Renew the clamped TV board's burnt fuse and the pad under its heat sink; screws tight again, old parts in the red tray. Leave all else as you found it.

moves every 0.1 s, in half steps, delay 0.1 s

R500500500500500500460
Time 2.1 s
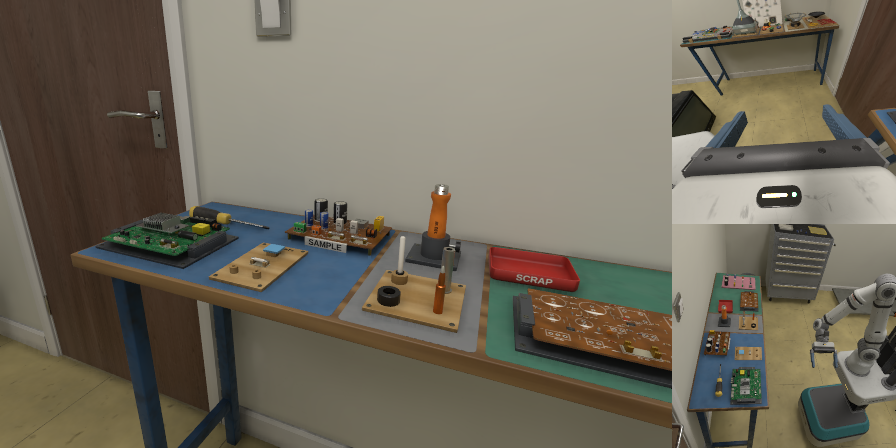C519 R381535335416539537541500591110e397436273

R509496511500506493460
R524490527499516479460
R537486541493536466460
R543488546485558457460
R547486546482576459460
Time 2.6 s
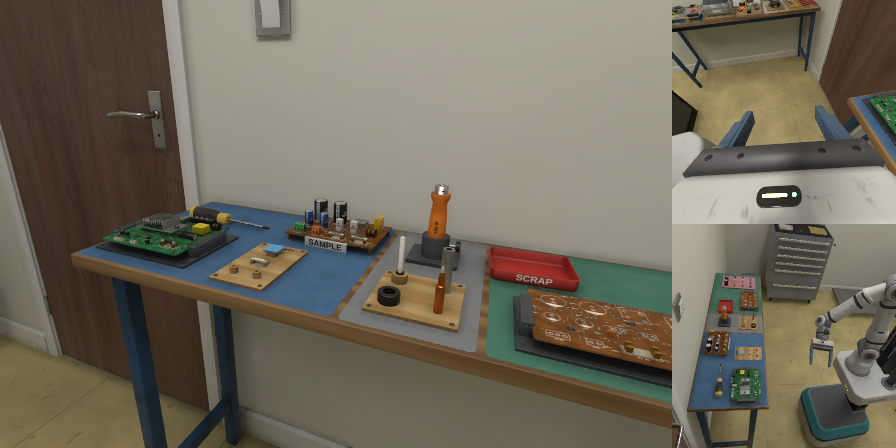C519 R387534342431553549555495583083e391435266

R548484543484586467467
R550482542492594479500
R549480540497596488500
R548478539503594498500
R546478535511590503500
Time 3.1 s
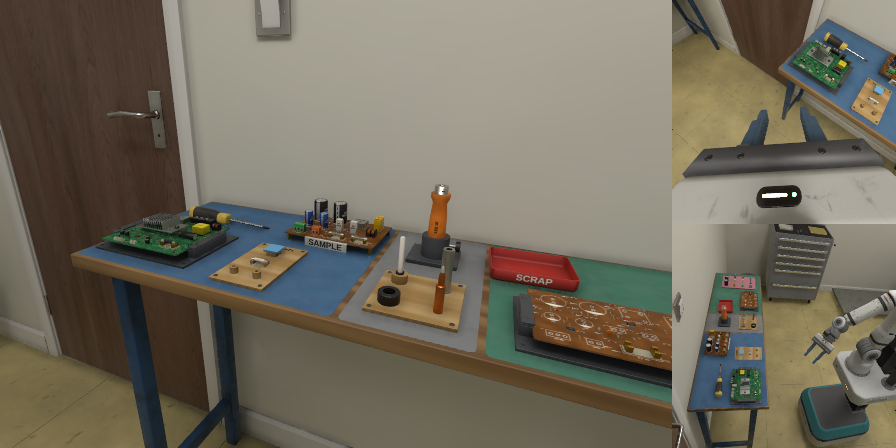C519 R399530352493569572596486523046e377435240

R545480531517588504500
R542480530521586503500
R542474533530582503500
R542474533531578500500
R541474531528564499500
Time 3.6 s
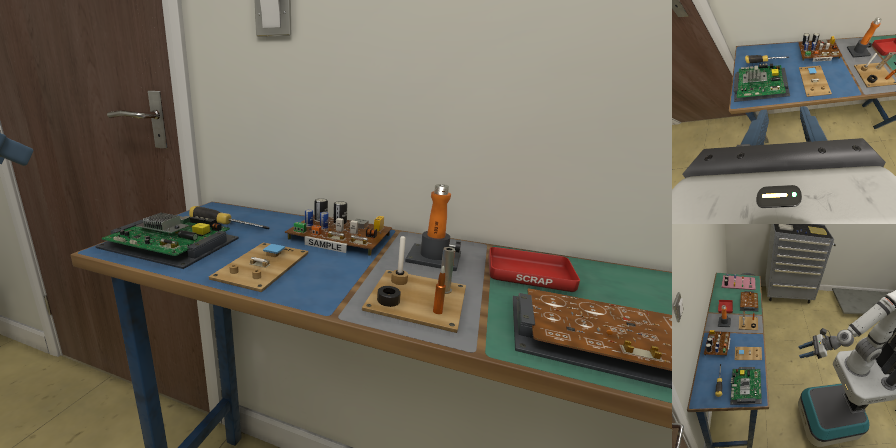C519 R410524361546556569586493449046e382434245

R537478529520542497500
R527484521512522497500
R512492509506510499500
hold
hold
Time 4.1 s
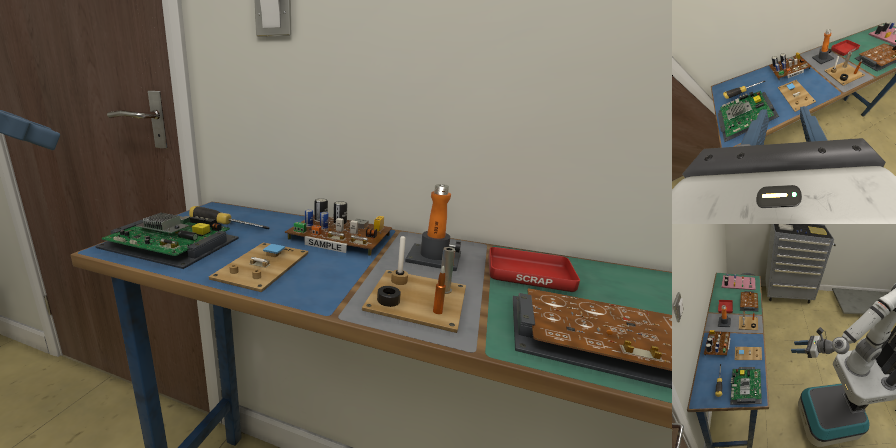C519 R417520366565547560568500427046e382434259

hold
B506500500
B516500500
B528500500
B537500500
B544500500
